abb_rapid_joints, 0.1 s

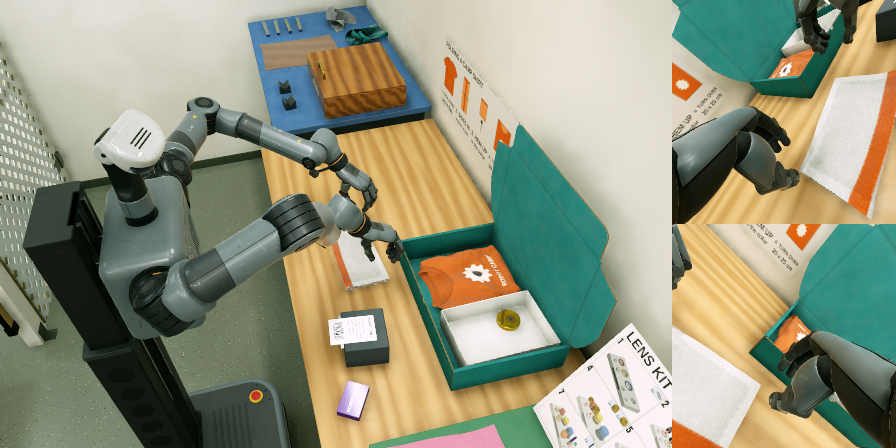R joints 119 26 -126 103 66 -45 112, 588 53 115, 0 -6 -100, 100 4 0, 33, tips 17 22 123, 26 72 125, 6 72 125, -15 72 121. L joints 43 84 -56 110 83 -39 3, 586 295 91, 0 -1 -100, -83 56 0, 36, tips 17 -20 124, 26 -73 124, 6 -73 125, -15 -74 121. Torso joints 632. Base. Camera 296 -936 1214, 13 71 -69, 97 -23 -6
T_ROB_R: MoveAbsJ [118.5,26.4,-125.6,103.3,65.7,-45.3,112.4], vmax, fine, tool0;
T_ROB_R: g_MoveTo 33.5;
T_ROB_R: Set_thumb [16.7,21.8,123.4];
T_ROB_R: Set_index [25.8,71.7,124.8];
T_ROB_R: Set_middle [5.6,71.9,124.6];
T_ROB_R: Set_ring [-14.8,72.2,121.1];
T_ROB_L: MoveAbsJ [42.8,83.8,-55.8,110.0,82.8,-38.6,3.2], vmax, fine, tool0;
T_ROB_L: g_MoveTo 36.3;
T_ROB_L: Set_thumb [16.7,-20.4,123.6];
T_ROB_L: Set_index [25.9,-73.2,124.4];
T_ROB_L: Set_middle [5.6,-73.3,124.7];
T_ROB_L: Set_ring [-15.0,-73.5,120.7];
Set_torso [631.6];
Set_base [0.0,0.0,0.0];

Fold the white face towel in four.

T_ROB_R: MoveAbsJ [119.3,28.9,-125.7,106.1,64.7,-45.6,113.8], vmax, fine, tool0;
T_ROB_R: g_MoveTo 37.1;
T_ROB_R: Set_thumb [16.8,20.1,123.5];
T_ROB_R: Set_index [25.7,73.3,124.8];
T_ROB_R: Set_middle [5.6,73.9,124.6];
T_ROB_R: Set_ring [-14.8,74.2,121.1];
T_ROB_L: MoveAbsJ [42.5,83.8,-54.2,108.0,92.5,-39.2,-10.5], vmax, fine, tool0;
T_ROB_L: g_MoveTo 38.0;
T_ROB_L: Set_thumb [16.8,-19.5,123.6];
T_ROB_L: Set_index [25.9,-74.2,124.4];
T_ROB_L: Set_middle [5.6,-73.4,124.7];
T_ROB_L: Set_ring [-15.0,-74.5,120.8];
